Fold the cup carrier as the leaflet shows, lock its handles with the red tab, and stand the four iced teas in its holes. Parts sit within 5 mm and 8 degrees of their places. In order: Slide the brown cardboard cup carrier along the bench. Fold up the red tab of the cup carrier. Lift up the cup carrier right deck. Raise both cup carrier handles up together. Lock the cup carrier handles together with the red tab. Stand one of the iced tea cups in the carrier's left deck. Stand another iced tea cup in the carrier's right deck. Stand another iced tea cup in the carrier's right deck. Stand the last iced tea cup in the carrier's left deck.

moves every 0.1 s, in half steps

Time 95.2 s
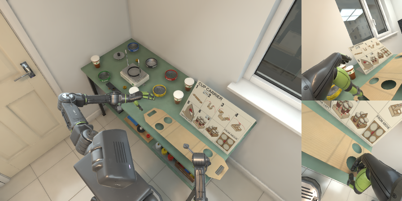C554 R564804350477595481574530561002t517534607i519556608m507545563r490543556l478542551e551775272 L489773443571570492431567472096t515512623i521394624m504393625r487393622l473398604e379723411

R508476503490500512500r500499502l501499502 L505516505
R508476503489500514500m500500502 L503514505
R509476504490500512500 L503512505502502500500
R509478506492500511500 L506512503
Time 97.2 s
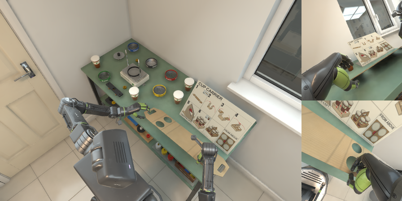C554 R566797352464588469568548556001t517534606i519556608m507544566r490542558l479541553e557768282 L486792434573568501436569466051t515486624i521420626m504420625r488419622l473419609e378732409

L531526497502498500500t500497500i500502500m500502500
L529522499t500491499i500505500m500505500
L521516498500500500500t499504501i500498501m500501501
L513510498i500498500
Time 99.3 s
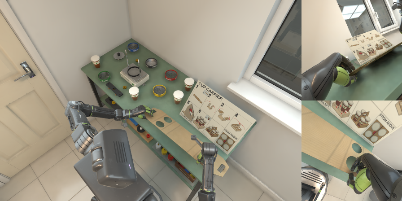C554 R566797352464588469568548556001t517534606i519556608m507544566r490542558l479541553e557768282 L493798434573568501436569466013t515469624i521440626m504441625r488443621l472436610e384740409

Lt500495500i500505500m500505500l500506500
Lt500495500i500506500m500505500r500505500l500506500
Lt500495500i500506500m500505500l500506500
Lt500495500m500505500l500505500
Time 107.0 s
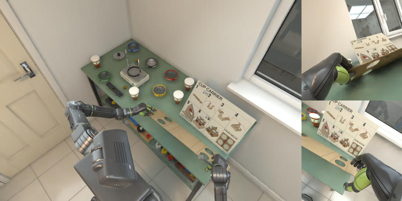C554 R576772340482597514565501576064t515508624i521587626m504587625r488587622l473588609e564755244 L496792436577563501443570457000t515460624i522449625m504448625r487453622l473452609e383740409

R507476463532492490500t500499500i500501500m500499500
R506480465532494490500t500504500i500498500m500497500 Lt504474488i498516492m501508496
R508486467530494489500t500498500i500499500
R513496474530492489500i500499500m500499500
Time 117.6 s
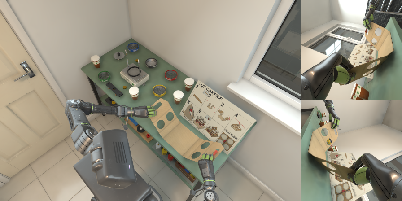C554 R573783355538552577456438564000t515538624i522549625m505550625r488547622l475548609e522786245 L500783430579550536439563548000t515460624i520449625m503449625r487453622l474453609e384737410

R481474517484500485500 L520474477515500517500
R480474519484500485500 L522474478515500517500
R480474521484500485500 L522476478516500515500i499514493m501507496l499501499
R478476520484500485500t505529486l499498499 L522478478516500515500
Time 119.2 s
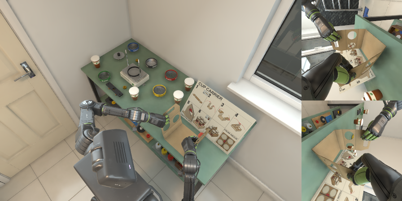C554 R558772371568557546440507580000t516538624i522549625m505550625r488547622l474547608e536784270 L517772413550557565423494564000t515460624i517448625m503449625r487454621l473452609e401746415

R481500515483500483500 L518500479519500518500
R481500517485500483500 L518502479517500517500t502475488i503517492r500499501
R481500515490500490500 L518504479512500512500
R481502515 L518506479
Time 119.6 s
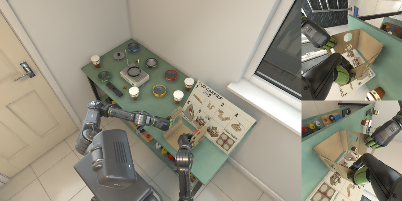C554 R554772375574554540442521579000t516538624i522549625m505550625r488547622l474547608e537783279 L521772409544554572425479563000t515461624i519449625m503449624r488454621l473452609e412749416

R483502513507500507500 L516508480493500495500i501514494
R485502514516500515500 L513508482482500487500
R486506512519500520500 L511510484479500484500
R486508510521500520500e468516484 L511510486479500482500t503474489i498511495r500501499l499501499
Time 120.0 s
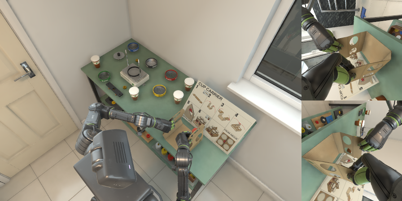C554 R550773379568557547440506580000t515538624i522549625m505550625r488547622l474548609e533785278 L525773405550557565424493564000t514461624i522451625m503449625r487454621l473451609e413752414

R490510508521502520500 L508510487479500480500
R493508505519500520500 L506508491479498482500
R498506500510500514500 L503506494486498489500
R500504498
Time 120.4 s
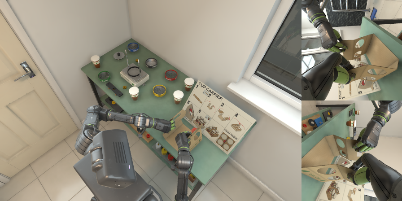C554 R549773380562559552441491580000t515538624i522549625m505550625r488547622l474548609e529787275 L526774404555558560423507564000t514461624i520450625m503449625r487453621l472450609e410755412

hold
hold
R498506500508500510500 L503504496490500490500
R496510501517500517500 L505508493481500482500
R496510501521500520500 L503510492479500480500
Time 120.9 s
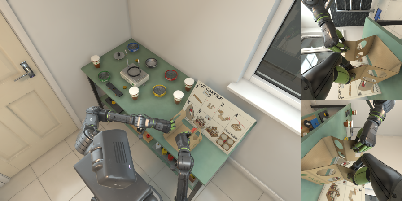C554 R548774381558559556441483579000t515538624i522549625m505550625r488547622l474548609e527788273 L527775403559558556424516563000t514461624i520450625m503449625r487453621l472450609e408757411

R495512503521500520500 L503510492479500480500
R493512503518500522500 L505512493477500480500t505474488m501506497r501502499
R493512503518500522500i497484493m499495498r500499499l499498499 L506512491477500480500
R493514505521500520500 L505514493479498480500
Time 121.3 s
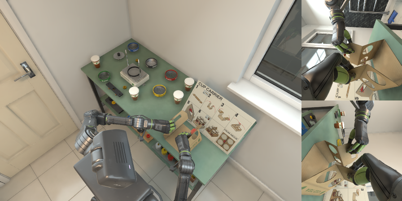C554 R547777382550558565445463575000t515538624i522549625m505550625r488547622l474548609e523789268 L528777402568557547428536560000t514461624i520450625m503448625r487453621l472450609e404761406

R491512504521500520500e479504480 L505516493479498480500
R491514503519500520500e483504481 L503516492479500480500
R493516505519500518500 L503518492481500480500
R493522505514500515500 L505524493486500485500r500500501
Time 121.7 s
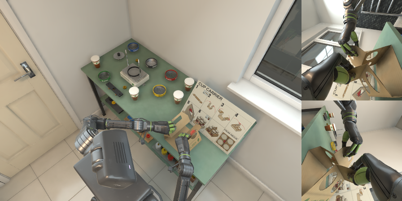C554 R545780384542554573452446568000t515538624i522548625m503550625r488547621l474548608e521790264 L530781400575553539435554553000t514460624i520449625m503448625r488455621l472451609e402767400

R493526503506500509500 L505530493491500492500
R493532503503500505500 L503534494495498495500i500513494
R496538501 L500538498
R501540496502500502500i497482492m501493497l499501501 L498538502498498498500
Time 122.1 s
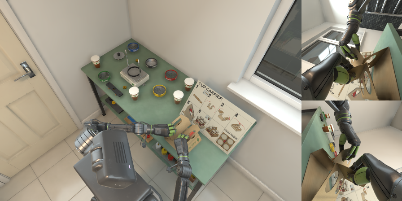C554 R544786385540553575454440566000t516539624i522550626m503550625r488547621l473547608e521789262 L531787399578551537437559550000t514460624i519448625m503448625r488455621l472451609e403771396

R503540494 L495538503496500497500
R505538493502500502500 L495538505
R508534491502500502500 L492534509496498497500
R510524490502498502500 L490524508496498497500
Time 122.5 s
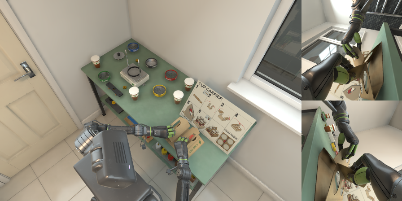C554 R544794384539552576456438565000t516538624i521550626m503550626r488547621l472548609e527787258 L530795400579550536438562549000t515460624i519448625m503448625r488455621l472452608e402773394

R510508488504498503500 L490510508496500497500
R513490486503500505500 L490490510495500495500t503476489i500516493m501508496r500498500l501500500
R513476486503500505500 L490474510495500495500
R511470486505500505500 L488468510495500495500r500500499
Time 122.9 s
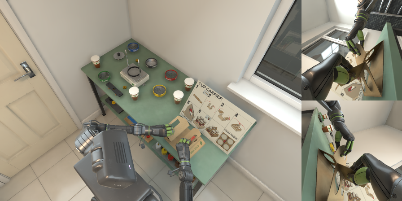C554 R547793382536551578458434563000t516538624i521550625m503549625r488547621l472548609e534784255 L528793402580549534441565547000t515460624i517448625m503448625r488454621l473452608e401771395

R513468486505500505500 L486468512493498495500
R515470484505500505500 L485470514493498495500
R516472480505500505500 L483472515495500495500
R516474480505500505500 L483474517495500495500t503476489i503517493m501507497l499499500
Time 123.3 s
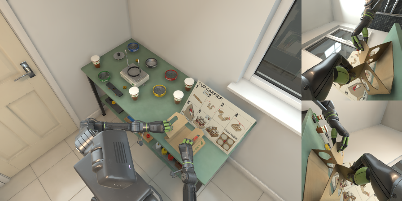C554 R550786379535549580460430560000t515538624i521549625m503550626r488547621l473548609e538781251 L525787405582547532443570544000t515460624i517448625m503448625r488454621l473452608e397768397

R518476481505500505500 L480474519495500495500
R518478479505500505500 L478478520495500495500
R520484477505500507500 L478482520495500495500
R521488475505500507500 L478486522495500495500
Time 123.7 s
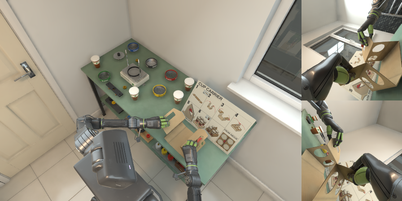C554 R554782375533547582463426557000t516538624i521549625m503550626r488547621l473548609e546775246 L520783410584545530446573541000t514460624i517449625m503448625r488454621l473451608e393763399

R523488476505500505500e555446479 L478486522495500495500
R520490477505500505500t503529486i498483492m501493496 L478488520495500495500
R518492481 L483490515
R508496489502500502500 L490492508498498498500
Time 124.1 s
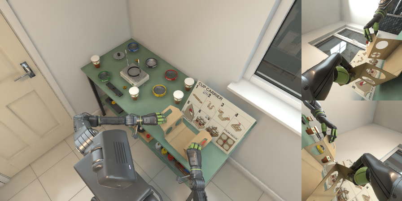C554 R559780370531545583466423554000t515538624i521550626m503550625r488547621l473548609e555765242 L516780414586543529448576539000t514460624i517449625m503448625r488454621l473451608e390759401

hold
hold
R503496494498500500500 L506494491502500502500t502475489i503517492r500500501
R508492489496500497500 L513490484
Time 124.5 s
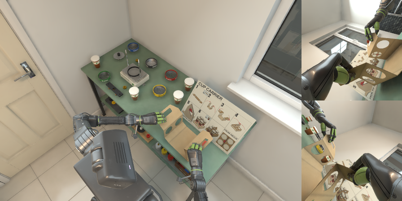C554 R559779369531545584466423554000t515538624i521550625m503550625r488547621l473548609e556764242 L516780414585543529448577538000t514460624i517449625m503448625r488454621l473451608e390760400

R513490484496500497500 L523488476504500503500
R515488482496500497500 L528490470505500505500i501515493r500499500l499500500
R518488481496500497500 L528492467505500505500
R518490481496500497500 L528494467505500505500i499511495l498500500
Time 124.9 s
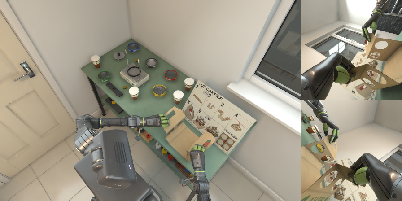C554 R563777366532547582464425556000t515538624i521550625m503550625r488547621l473548609e558760238 L521778408584545531446574541000t515461624i526451625m503449625r488454621l472450609e393764399

R516492480496500497500 L528498468505500505500t502474488i495503499l499501500
R516494480496500497500 L526502470505500505500
R518496481497500495500i499484493r500499500 L526508468505500505500i497509496r500501500l501502500
R518500479495500495500 L526512470t503475489i497514494m501509496
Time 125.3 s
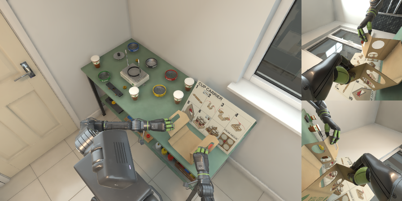C554 R567776361533548581462428558000t515538624i520550625m503550625r487547621l472548609e561754235 L528779402582547533443570544000t514460624i522448626m503448625r487453621l472450609e399769396

R516502479 L523516472502500502500
R516504480496500497500 L521520473t504475489i499515494l500502499
R515508482494500497500 L521524475i500516493
R515510482494500497500t504528487i501484493r501496498 L518528477500500500500
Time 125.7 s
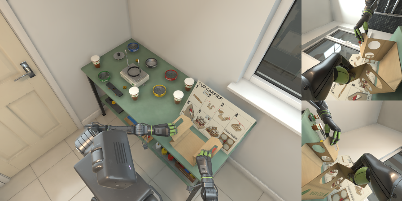C554 R571777357535549580460431560000t514539624i518551626m503550625r487546621l472548609e563748232 L533784396582547533442569544000t514460624i519449626m503448625r487454621l472452609e404775392

R515514482495500495500 L518530479
R515520482495500495500t503528487i500482492r501498499 L516534480
R513524484492500497500 L515534482
R513528482489502496500t500527487i497478491 L513534484
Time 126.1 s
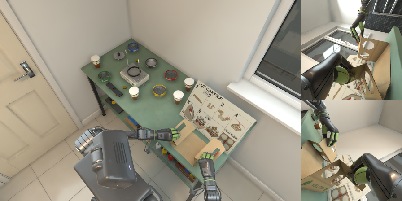C554 R574778354536549580458432560000t518540624i522554627m503550625r489543620l472548609e564744231 L537791392582547533442569545000t514460624i519449625m503448625r487454621l472452608e408779387

R513534482487502494500 L513536486
R513540484487502494500 L511536486
R513542486487502496500t501526488m502491495 L508532489
R512544488484502499500 L505526493
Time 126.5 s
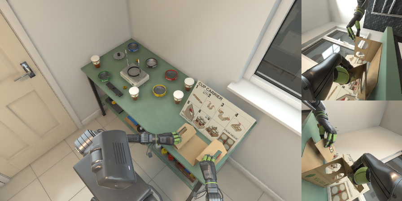C554 R576780351538548579455435561000t518541623i520558627m503551626r489543620l472548609e564742230 L539797389582547533442569545000t514460624i519449625m503448625r487454621l472452609e411782384

L503516496
hold
R505538497
Ll499501500
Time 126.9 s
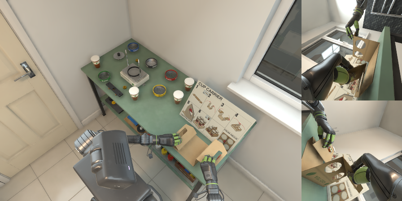C554 R577780350538547580454435560000t521543623i519559628m504553626r489543620l472548609e564742230 L540800388582547533442569545000t514460624i519449625m503448625r487454621l472452609e412782383

L500498498
L505494495502500502500
L510488488503500505500
L518484481
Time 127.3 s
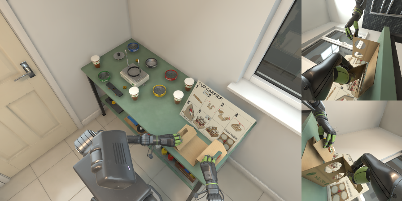C554 R577780351538546580454434560000t521543623i519559628m504553626r489543620l472548609e564742230 L541799387581548534441567546000t514461624i519449625m503448625r487454621l472451609e413783383

L525486476500502502500
L527488472
L527492472500500500500
L527494472
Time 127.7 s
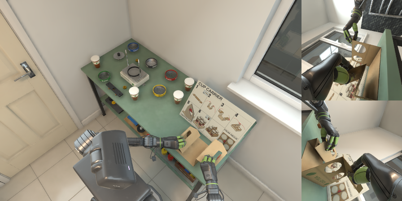C554 R577780351538546580454434560000t521543623i519559628m504553626r489543620l472548609e564742230 L546797382581548534441566547000t514461624i519449625m503449625r487454621l472451609e418785379

L527498472496500499500
L527502472494500497500
L525508474
L520510479496500497500
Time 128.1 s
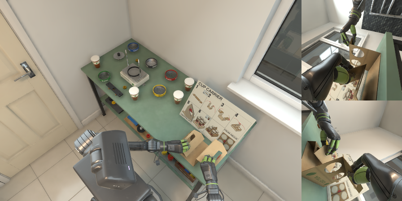C554 R577780350538546580454434560000t521543623i519559628m504553626r489543620l472548609e564742230 L551797376581548534442567546000t514461624i519450625m503449625r487454621l472451609e423788374

L515510484
L510506492
hold
hold
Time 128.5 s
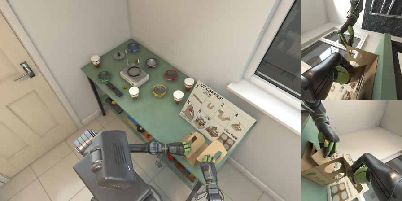C554 R577780350538546580454434560000t521543623i519559628m504553626r489543620l472548609e564742230 L553799374581547534442568545000t514461624i519450625m503449625r487454621l472451609e425788371

L497494506503502505500t505473488i501513494m502507496
L492490511508500510500
L487486516515500517500
L484484520522500522500i499512495m500508496r500499500l497502499
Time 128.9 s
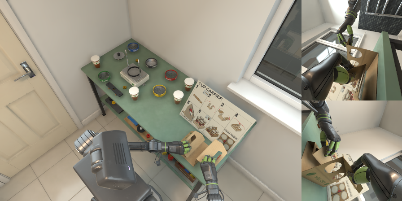C554 R577780350538546580454434560000t521543623i519559628m504553626r489543620l472548609e564742230 L552797376578551537437560550000t515461624i521449625m505448625r487454621l472451609e424787375

L487484516526500525500
L492490511524500525500
L497492506524500525500
L499494504526500525500e522492514
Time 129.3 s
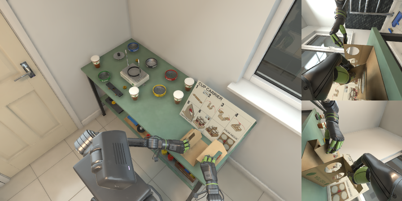C554 R577780350538546580454434560000t521543623i519559628m504553626r489543620l472548609e564742230 L549795378568556547428537560000t515460624i521448626m504448625r487453621l472451609e425784382

L499494504526500525500
L502494502524500523500
L502498502524500523500i499514494l499502500
L504500503526500525500
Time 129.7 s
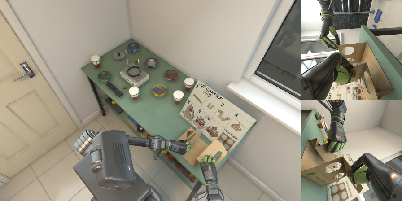C554 R577780350538546580454434560000t521543623i519559628m504553626r489543620l472548609e564742230 L549794379558557558424511565000t515460624i521448626m504448625r487453621l471451609e432782385

L504502501526500525500
L506502499526498525500
L506504499526498525500
L506504499526500525500
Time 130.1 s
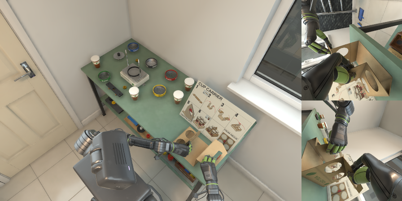C554 R577780350538546580454434560000t521543623i519559628m504553626r489543620l472548609e564742230 L549794378547554570425483564000t515460624i522448626m504449625r487453621l472452609e441780385

L506506499524500525500
L506506499524498525500
L509508497526500525500t503474488i498515494m501509495l501500500
L509510497526500523500
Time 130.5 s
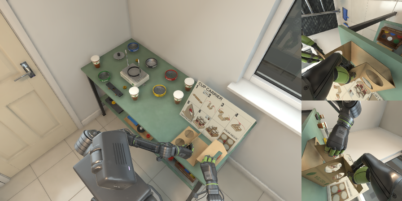C554 R577780350538546580454434560000t521543623i519559628m504553626r489543620l472548609e564742230 L550795377537547580431457558000t515460624i523448626m504449625r487453621l472452609e451777384

L506510499521500520500
L504508501514500515500i496513494
L502504502507500507500
hold
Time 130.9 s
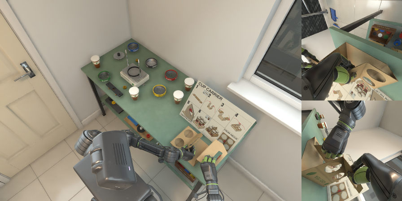C554 R577780350538546580454434560000t521543623i519559628m504553626r489543620l472548609e564742230 L551796376533542585436444552000t516460624i524449626m504449625r487453621l473452609e457776382

hold
hold
Li496514494r501494500
hold
Lr501491502
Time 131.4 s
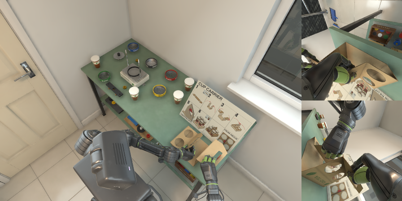C554 R577780350538546580454434560000t521543623i519559628m504553626r489543620l472548609e564742230 L551796376533542585436444552000t516460624i524449626m504449625r488449621l473452609e457776382

Lr501488504
Lr501488504
Lr501487503
Lr500487502
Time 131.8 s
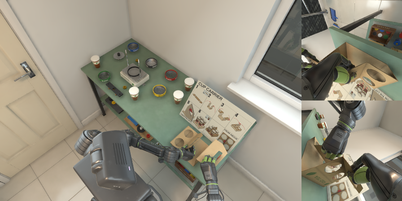C554 R577780350538546580454434560000t521543623i519559628m504553626r489543620l472548609e564742230 L551796376533542585436444552000t516460624i525449626m504449625r489435626l473452609e457776382

Lr500487502
Lr500487501
hold
hold
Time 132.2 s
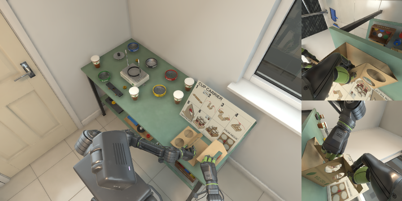C554 R577780350538546580454434560000t521543623i519559628m504553626r489543620l472548609e564742230 L551796376533542585436444552000t516460624i525449626m504449625r489419627l473452609e457776382

L502502502
L504504501
L505506497
L507508497
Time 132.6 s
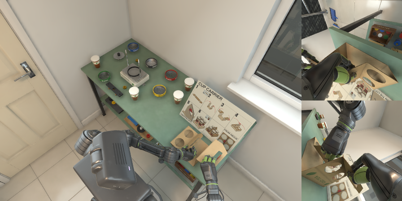C554 R577780350538546580454434560000t521543623i519559628m504553626r489543620l472548609e564742230 L551797376533542585436444552000t516460624i525449626m504449625r489418627l473452609e457776382

L507508497
L507506495
L507504495
L509502496
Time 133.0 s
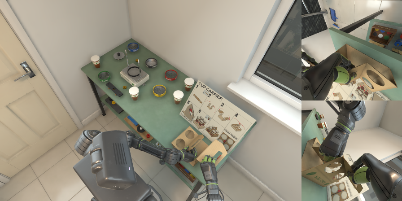C554 R577780350538546580454434560000t521543623i519559628m504553626r489543620l472548609e564742230 L553798374533542585436444552000t516461624i525449626m504449625r489417627l473452609e458776380

L509502496
L509502496
L507502495
L509502496r499491499
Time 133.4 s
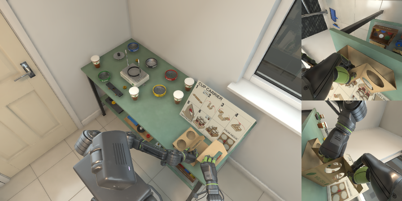C554 R577780350538546580454434560000t521543623i519559628m504553626r489543620l472548609e564742230 L554799373533542585436444552000t516461624i524449626m504449625r489417627l473452609e460776379

L509502494
L509500494r499491499
Rt500525487i499478491m500491495 L505500495r499491498
L503500492r500492498
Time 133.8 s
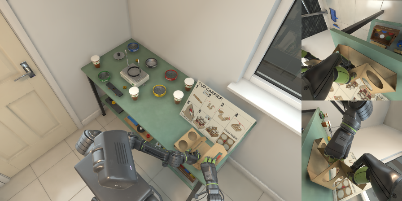C554 R578785350538552577455438564000t519542623i521555627m504551626r489543620l472548609e564742230 L557799372532542585436443552000t516461624i524449626m504449625r488406626l473452609e461776377

L503498492r500493498
Lr500494497
hold
hold
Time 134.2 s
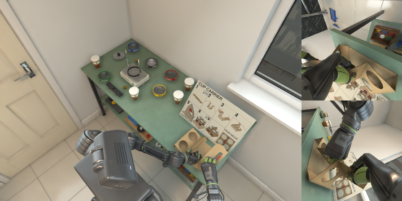C554 R578785350539552576455439565000t519541623i521554627m503551625r489543620l472548609e564742230 L557800371532542585436443552000t516461624i524449626m504449625r488399623l473452609e462776377

hold
Rt501527487i498480492m501492497 L491488504493500493500t500490497i496506498m501502499r499509499
L481480513488500488500t501479491i495511495m501505497r499521499
L469476527481498482500t503470485i496516492m501508496r500531499
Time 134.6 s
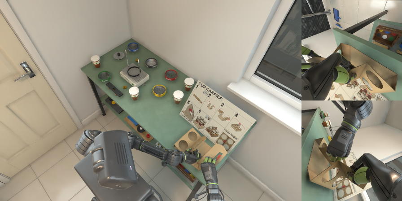C554 R578785350538553576455439565000t519542623i520554627m503551626r489543620l472548609e564742230 L556798372535544583434449555000t515461625i522449626m504449625r487408622l473452609e459776379

L463472534475498479500i498517492r500535500
Rt502527486m502491495 L463472536474500477500t504471486r500534500
L465474536476500475500i501518492
L465476534476498475500
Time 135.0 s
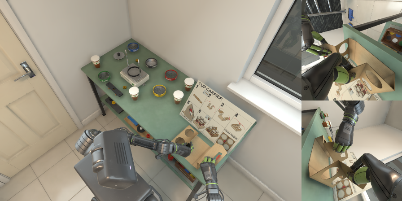C554 R577785350538553576455439565000t520542623i520554627m505551626r489543620l472548609e564742230 L549792379543552574427472562000t514460624i520449626m504448625r487449623l473452609e444778387

L466476532474498477500
L466476532474500477500i498517492l499500500
L465476534474500475500
L465480536474500475500
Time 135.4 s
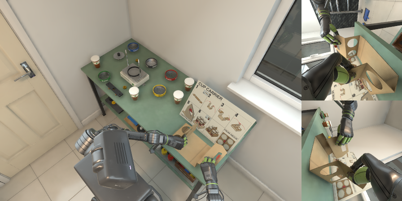C554 R577785350538553576455439565000t520542623i520554627m505552626r489543620l472548609e564742230 L542787386553557563424499565000t515460624i522449626m505448625r487453622l473452609e429778392

L463486536474500475500t504471486i497516493
L461490538474498475500
L461492538474498477500
L460494540476500477500
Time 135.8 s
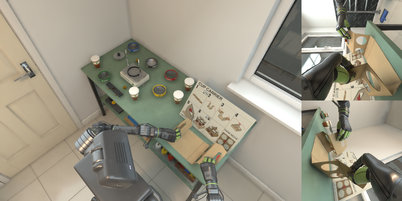C554 R577785350538553576455439565000t520541623i520554627m505552626r489543620l472548609e564742230 L534785394563557552426526562000t516460624i523449626m505448625r487453622l473451609e413774395

L460496542474500475500i496515493l497500500
L458496541474500475500
L458494541474498477500
Rt503527486 L455492545474498477500i495514494l499501500
